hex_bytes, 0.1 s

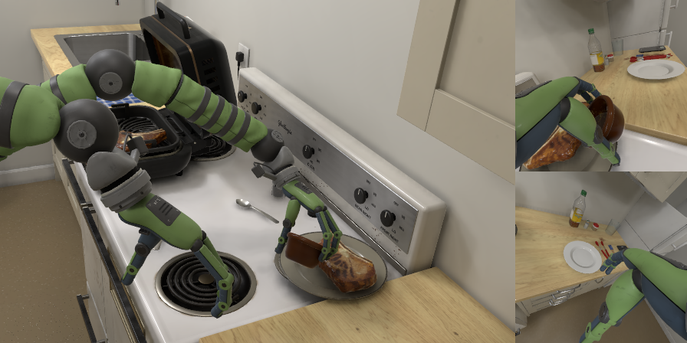R -80 527 605, 0 100 0, 95 0 -31, 118, tips 15 -28 141, 23 110 144, 6 110 144. L 153 741 1007, 1 91 -41, -88 21 44, 91, tips 15 16 145, 26 -90 146, 1 -91 146. Camera 853, 3 48 88, 100 -7 0

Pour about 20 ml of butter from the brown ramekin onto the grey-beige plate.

8008008008008008000008008008008008008008008008007F87FF8008048507EE59B800800800800800800800800800
